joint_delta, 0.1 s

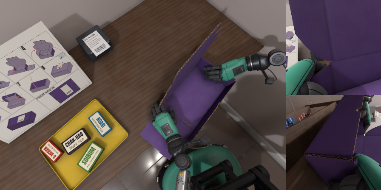R joints 32 38 -33 88 84 -53 -113, 563 -146 788, 67 17 -73, -29 96 -4, 5, tips 15 51 123, 20 69 125, 4 71 124, -13 72 121, -27 89 109. L joints -3 25 -30 109 -55 -32 105, 499 112 780, 65 -35 -68, -76 -36 -54, 33, tips 25 -29 123, 20 -77 126, 4 -76 126, -12 -70 122, -28 -72 110. Torso joints 247. Base. Camera 381 244 1449, 29 -9 -95, -40 -92 -3

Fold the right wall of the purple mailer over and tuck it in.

R493488503471519504449495t504523488i500489497m500498500r500497499l500501499 L503541503554604449435557t491537502i501475499m500475501r500471501l498474496 T499 B500500500
